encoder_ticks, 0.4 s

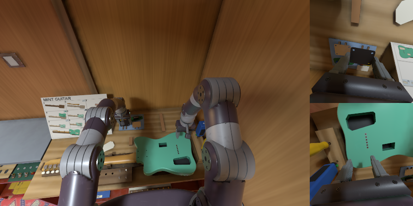R joints 4 31 14 108 0 26 -4, 436 -216 161, 1 0 -100, 0 100 0, 54. L joints -5 62 19 47 0 43 3, 631 143 87, 15 -1 -99, 4 100 0, 66. Torso joints 763. Base. Camera 26 -9 843, 71 -7 -70, -10 -99 0
2096,2401,2204,3280,2049,2347,1998,54,1994,2754,2264,2588,2045,2533,2079,66,763,0,0,2048

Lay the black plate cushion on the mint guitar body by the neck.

2096,2402,2203,3279,2049,2347,1999,54,1922,2497,2407,2840,2021,2404,2180,61,763,0,0,2048
